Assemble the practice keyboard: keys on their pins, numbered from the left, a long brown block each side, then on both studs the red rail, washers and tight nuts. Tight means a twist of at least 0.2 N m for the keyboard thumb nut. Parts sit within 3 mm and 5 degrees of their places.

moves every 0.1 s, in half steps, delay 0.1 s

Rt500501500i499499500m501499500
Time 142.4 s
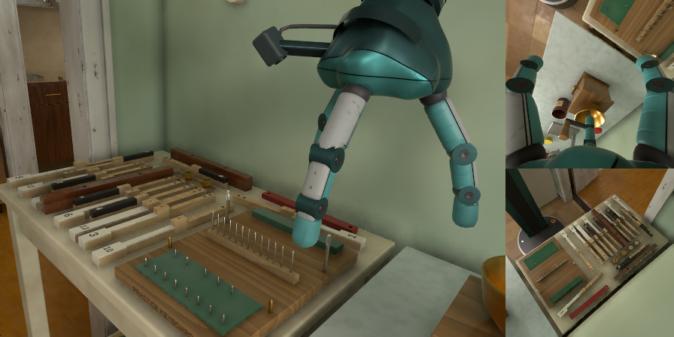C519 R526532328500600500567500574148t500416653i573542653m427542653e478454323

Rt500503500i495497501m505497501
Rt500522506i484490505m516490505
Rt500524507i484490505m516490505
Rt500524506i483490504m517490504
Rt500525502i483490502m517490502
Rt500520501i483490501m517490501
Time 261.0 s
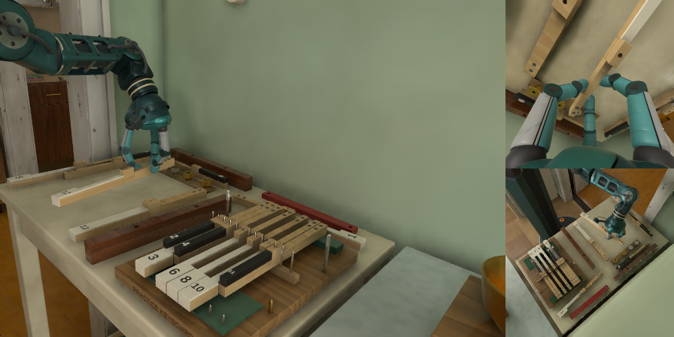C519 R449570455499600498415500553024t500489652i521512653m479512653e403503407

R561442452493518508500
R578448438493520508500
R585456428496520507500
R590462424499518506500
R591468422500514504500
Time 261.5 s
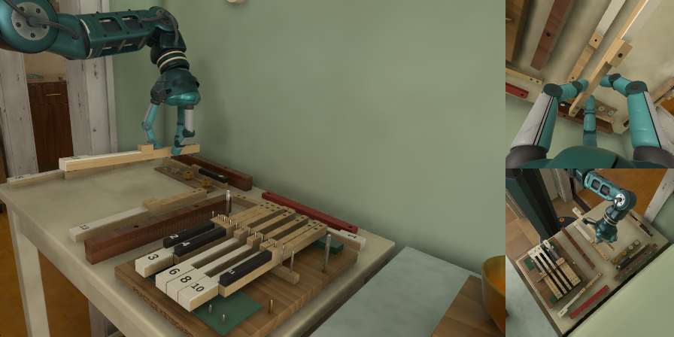C519 R465557441492600495424497565024t500489652i521512653m479512653e414500405

R589470421501512503500
R590470420502510501500
R590472420503506499500
R590472420504504500500
R588472419505502498500
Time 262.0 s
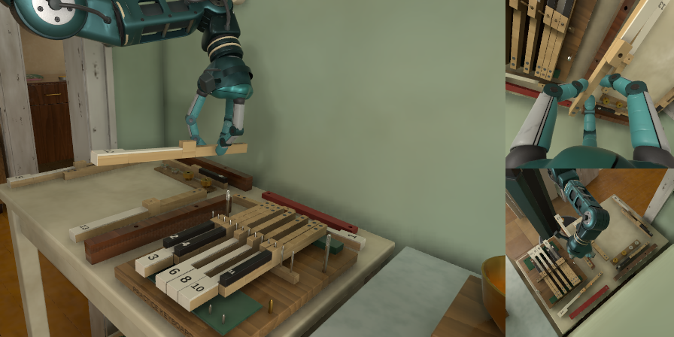C519 R492548417488599498432493573024t500489652i521512653m479512653e433492394

R586472419505500496500
R586474419506496494500
R583474420507494492500
R575474427506494490500
R564478437506494490500
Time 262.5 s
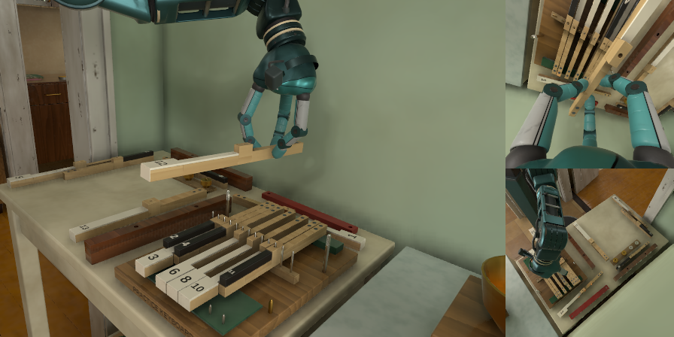C519 R516541396492600504430491571024t500489652i521512653m479512653e446482383

R554482448506492490500
R543484460505494491500
R524490477
hold
hold
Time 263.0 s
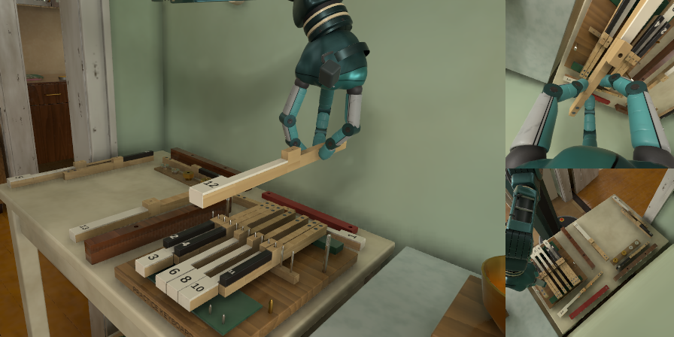C519 R527537385498600508426493567024t500489652i521512653m479512653e451476377

hold
hold
hold
R500508500e498510499
R500522500e498524499
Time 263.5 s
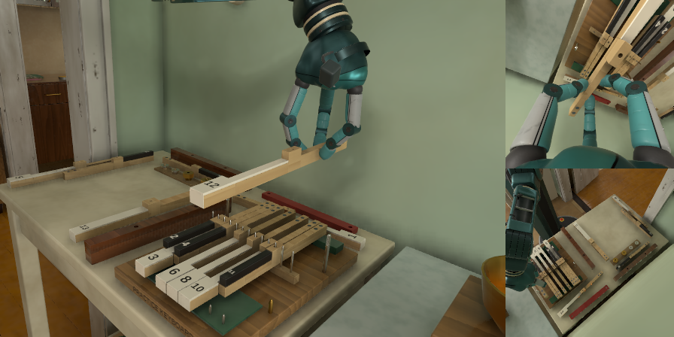C519 R527537385498600508426493567024t500489652i521512653m479512653e451477378

R500538500e500538500
R500548500e500544500
R500556500e500546500
R500554500e500546500
R498548499e500546500
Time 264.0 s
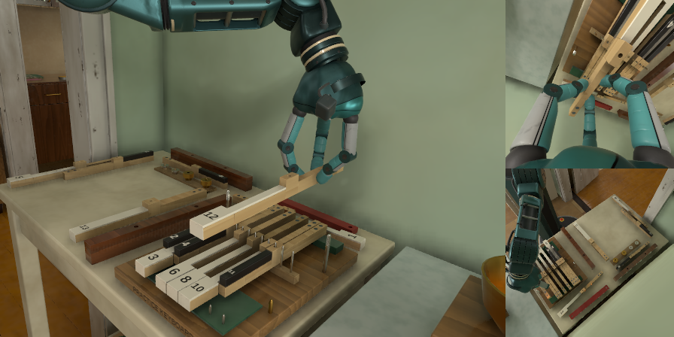C519 R527550385498600508426493567024t500489652i521512653m479512653e451489378

R500542500e498546499
R500542500e500546500
R500542500e500544500
R500534500e498546499
R500518500e497532498
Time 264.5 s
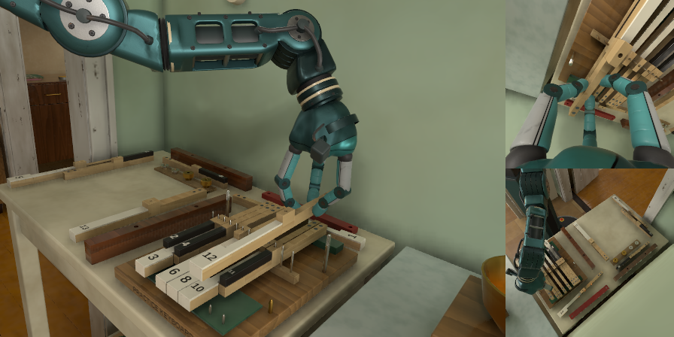C519 R527562385498600508426493567024t500489652i521512653m479512653e451501378

hold
hold
hold
hold
hold
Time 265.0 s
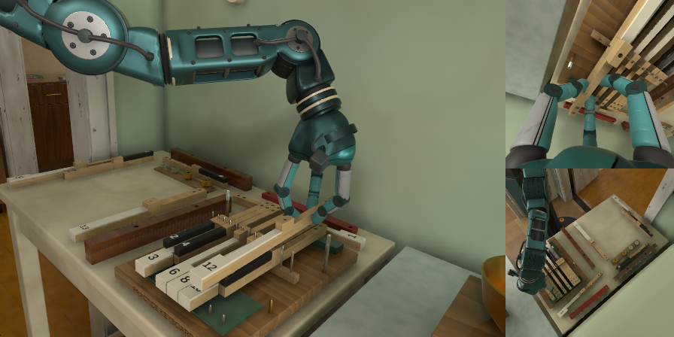C519 R527563385498600508426494567024t500489652i521512653m479512653e451503377

R500508500500498500500
R497512501
R497512501
R498510499499500502500
R500508500
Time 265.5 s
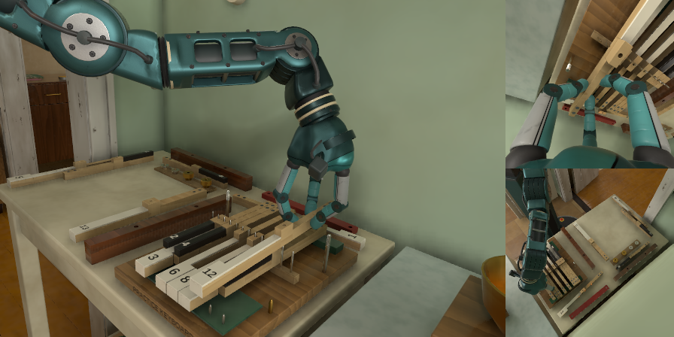C519 R527566385498600508425493566024t500489652i521512653m479512653e451503377

R500508500
R501506498
R501506498
R501504498
R500504500
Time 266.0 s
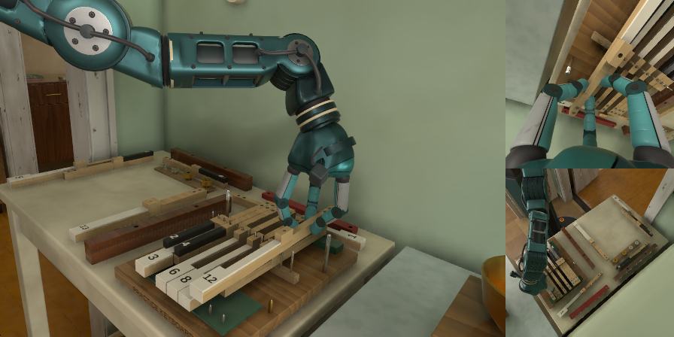C519 R527568385497600507425493566024t500489652i521512653m479512653e452502378

R500504500
R500506500
R500508500
R500510500
R499510502
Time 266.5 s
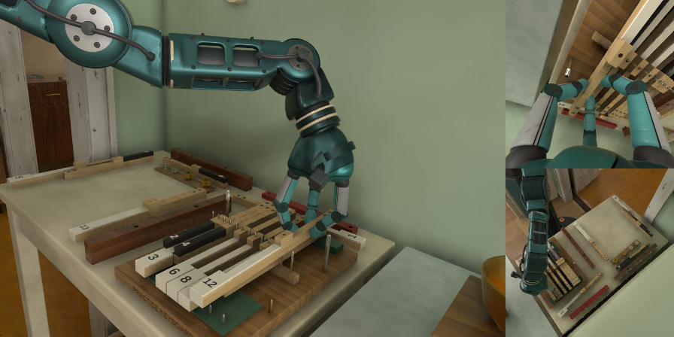C519 R527570385497600507426493566024t500489652i521512653m479512653e452501378

R499510502
R500510500
R500510500
hold
hold
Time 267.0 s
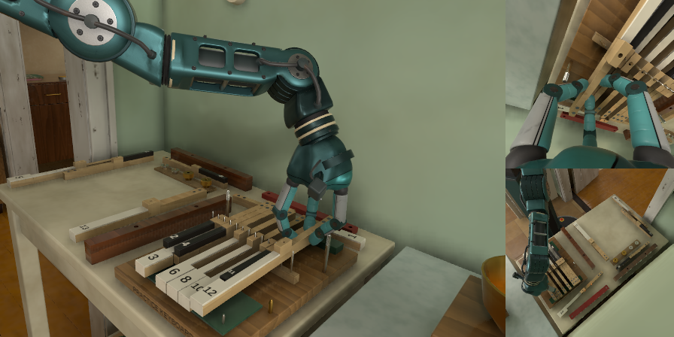C519 R527572385497600507425493566024t500489652i521512653m479512653e453499378

hold
R498500499t500494500i504503500m495503500
Rt500495499i504502499m496502499
Rt500495499m496502499
Rt500495500i504502499m495503500
Rt500495501i505503501m498501501
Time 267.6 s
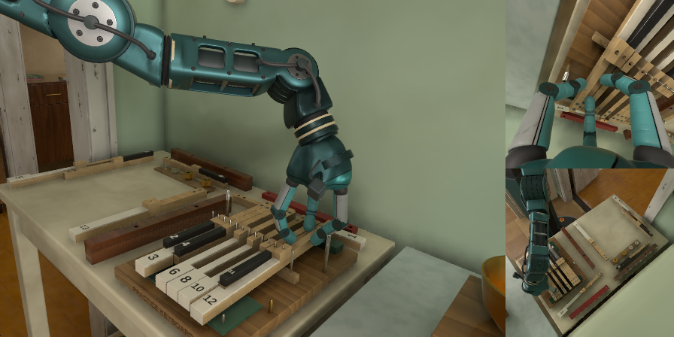C519 R527572385497600507425493566032t500485651i525514652m475514652e453499378

Rt500496502i503502501
Rt500499503
Rt500505501
Rt500505501
Rt500507499
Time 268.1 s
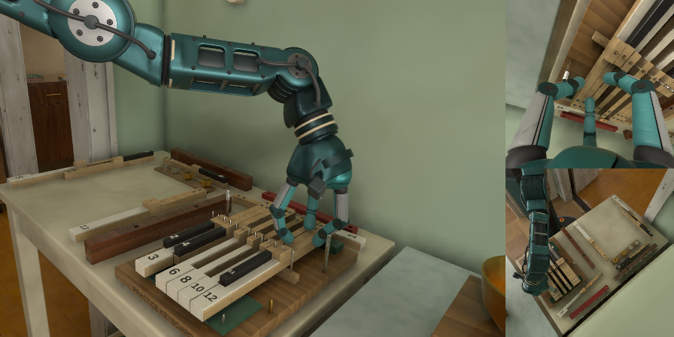C519 R527572385498600507425493566037t500483653i528516653m473515653e453499378

Rt500505499
Rt500501499
R499496502t500487500i492496500m506497500
R500474500t500481500i497498500m501499500
R497452505t500483500i498499500
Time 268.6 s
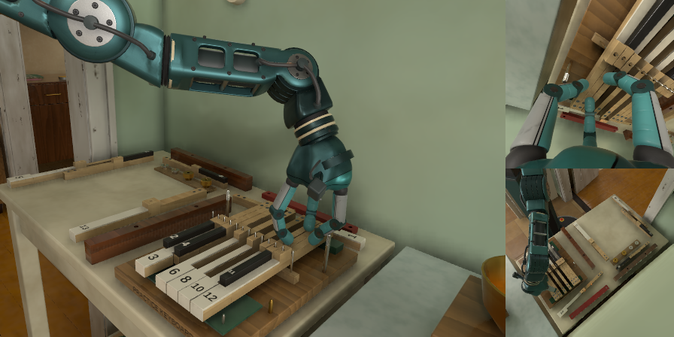C519 R527572385497600507426493566033t500487652i527516653m474515653e453500378

R478444522495508502500
R457448545491516504500
R436464565491516504500
R425482577491514504500
R418496582491510504500
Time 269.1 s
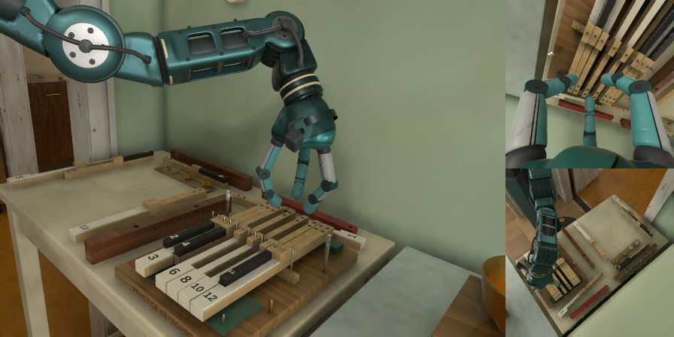C519 R517559395496600502432496574042t500470652i525515653m475515653e444510386

R418500582494506503500
R416506582495504502500
R416508582496500500500
R417512580497496498500
R417514580498494499500
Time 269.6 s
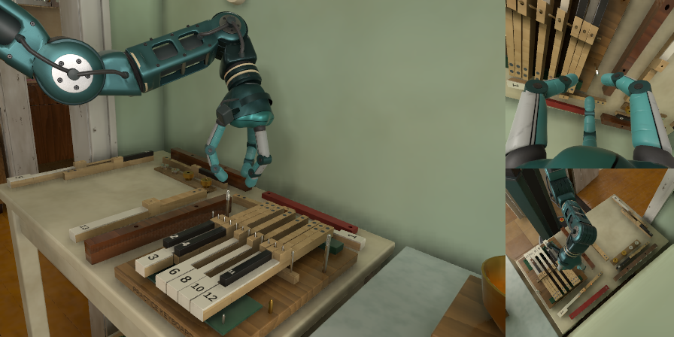C519 R494560417497600497435500576042t500470652i525515653m475515653e430519398

R419518576501492498500
R422520571503490499500
R428518563504490500500
R437516556505490498500
R449514547504490497500
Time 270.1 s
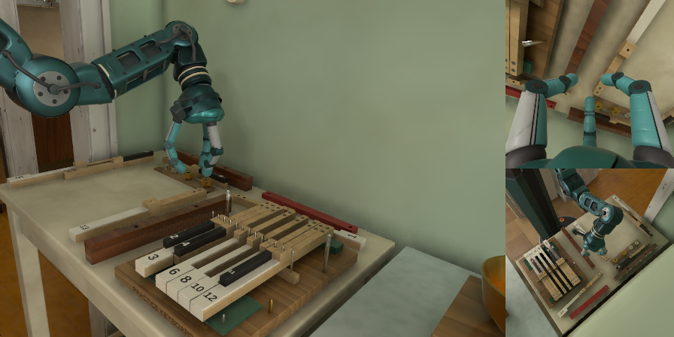C519 R475564435499600498430501571042t500470652i525515653m475515653e419524403

R460512535503492499500
R478506520503496499500
hold
R500500500
hold
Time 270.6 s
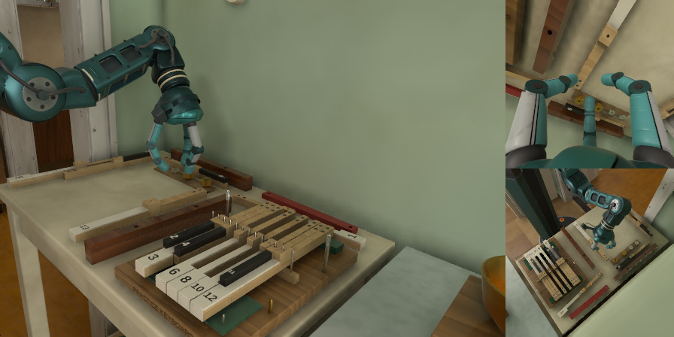C519 R466567443501600500426500567042t500470652i525515653m475515653e413526405

R500502500
R500510500e500510500
R500524500e500526500
R500536500e500536500
R500532500e500534500
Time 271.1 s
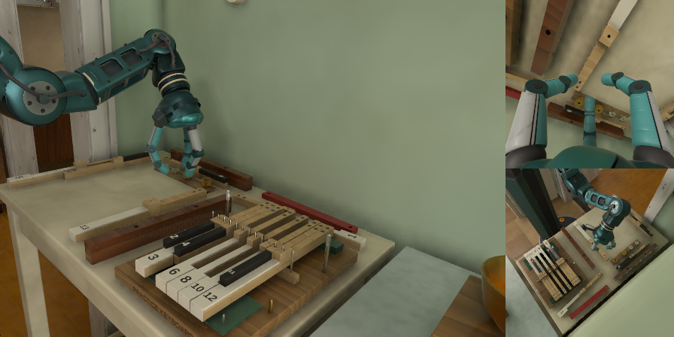C519 R466569443501600500426500567042t500470652i525515653m475515653e413529405

R500520500e500522500
hold
hold
hold
hold
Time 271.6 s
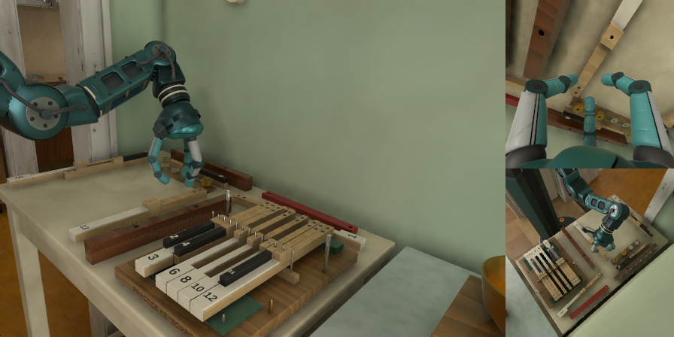C519 R466574443501600500426500567042t500470652i525515653m475515653e413534405

R500518500499498502500
R502534501
R503540499
R501536498
R501530498
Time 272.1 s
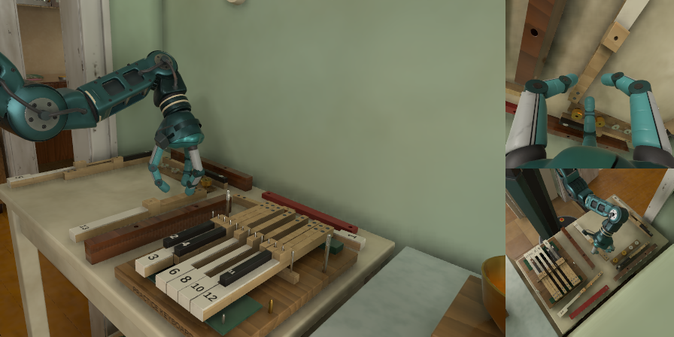C519 R467581443500600500425500567042t500470652i525515653m475515653e413535404

R504520497
hold
R501502498
R500500500
hold
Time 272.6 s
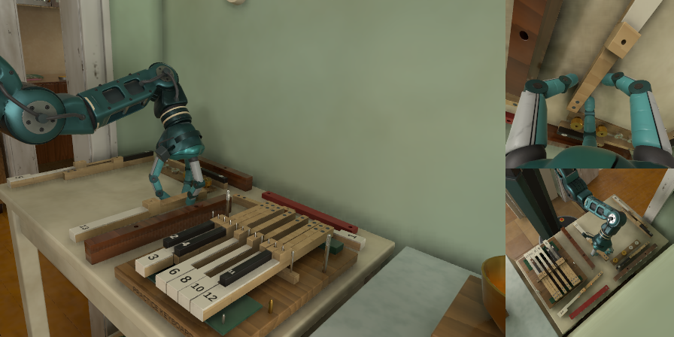C519 R467585443500600500425500567042t500470652i526515653m475515653e413535404

Rt500507501
Rt500505502
Rt500505502
Rt500506501
Rt500508500
Rt500509499
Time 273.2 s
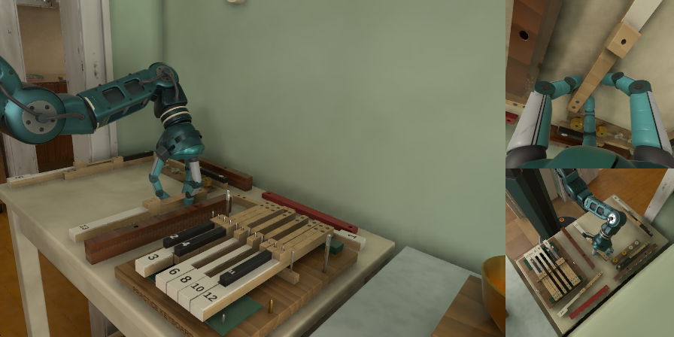C519 R467585443500600500425500567037t500478655i526515653m474515653e413535404

Rt500510498
Rt500512496
Rt500514494
Rt500517492
Ri498500499m502500499
Rt500517491
hold
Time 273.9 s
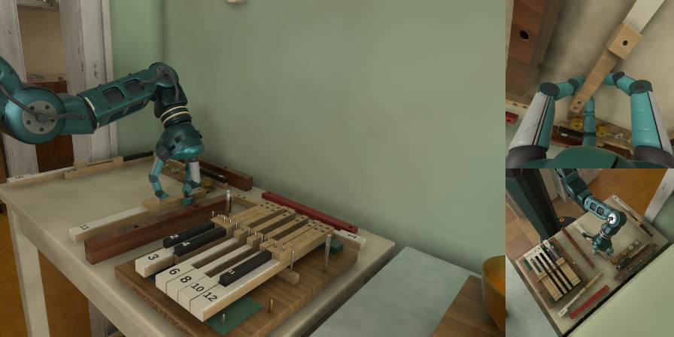C519 R467585443500600500425500567036t500482654i527515653m473515653e413535404

R500498500
R500490500
R500478500
R500466500
R500460500
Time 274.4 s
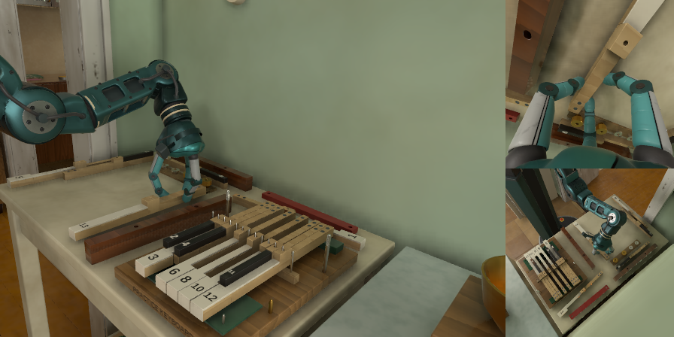C519 R467582443500600500425500567037t500482654i527516653m473516653e413535404

R500460500
R500466500
R500480500
R500494500
hold
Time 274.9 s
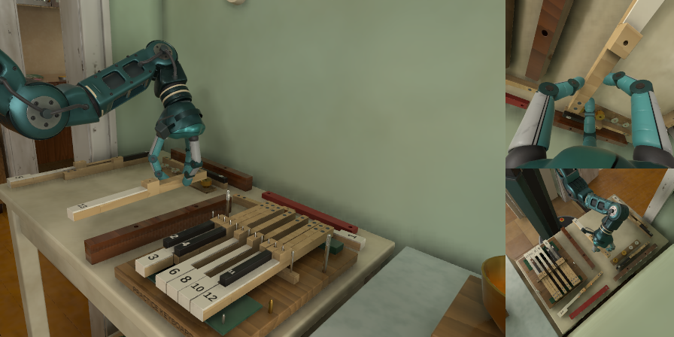C519 R467573443500600500425500567037t500482654i527516653m473516653e414533405

hold
R508476493498500503500
R520454484495498504500
R541446468495500504500
R559454451497502505500
R576462437497506505500
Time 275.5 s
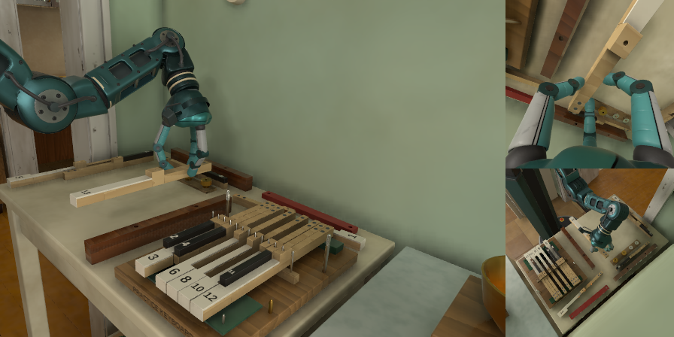C519 R473565438497600497425499567037t500482654i527516653m473516653e421529405

R584468427495508504500
R586474424498508503500
R586478424500508500500
R585478421500506500500
R585480421501504498500
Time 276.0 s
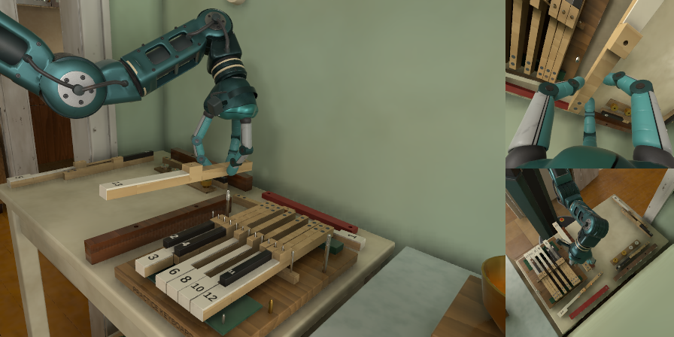C519 R496557418493600496430498572037t500482654i527516653m473516653e437519397

R585482421
R585486421502502497500
R582488422504500493500
R578492425502496492500
R570502431502494492500
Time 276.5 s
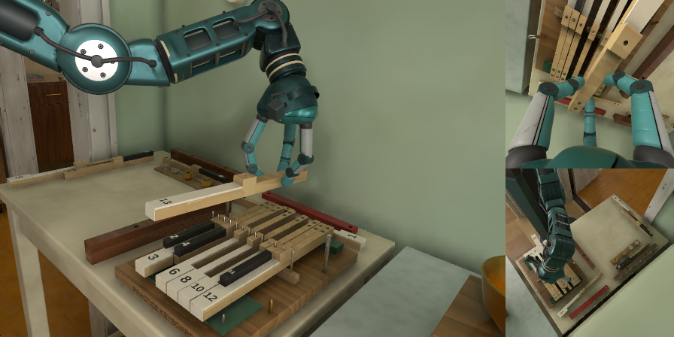C519 R519553396496600499431498572037t500482654i527516653m473516653e450507386

R560512442505492491500
R544526458506492494500
R528534474505492496500
R513524489
hold
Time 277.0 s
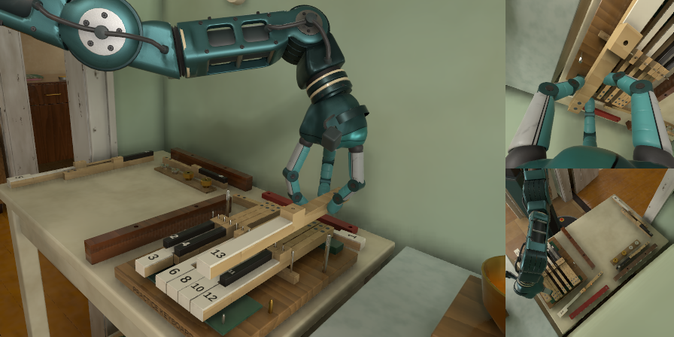C519 R532558384500600502426498568037t500482654i527516653m473516653e455502379

hold
R497500501500500500500
R499500502
R500508500e500508500
R500516500e500518500
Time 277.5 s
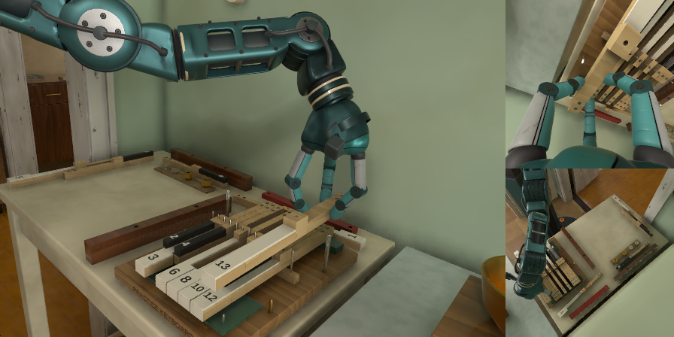C519 R532560384500600503426498567037t500482654i527516653m473516653e455502379

R497522501e500524500
R499512502e500514500
hold
hold
hold
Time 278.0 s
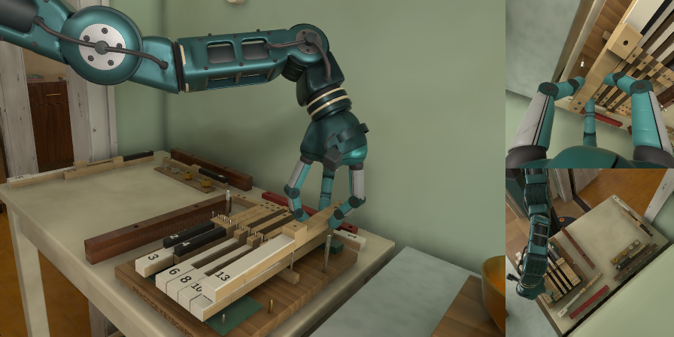C519 R532563384500600503426498567037t500482654i527516653m473516653e455506379

hold
R500508500
R501516503501500498500
R501514503
R500508500
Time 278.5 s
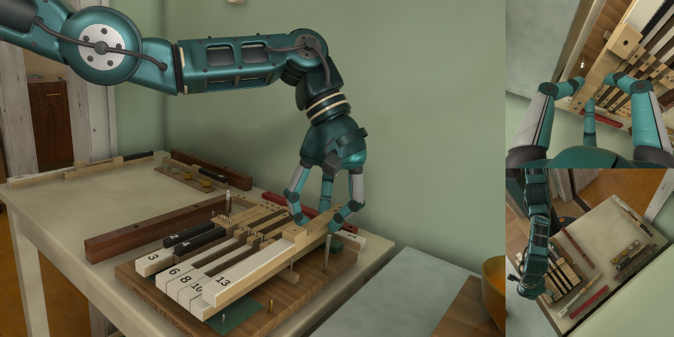C519 R532566384501600503426499567037t500482654i527516653m473516653e454506379

R501506498
R501506498
hold
R500502500
R500506500
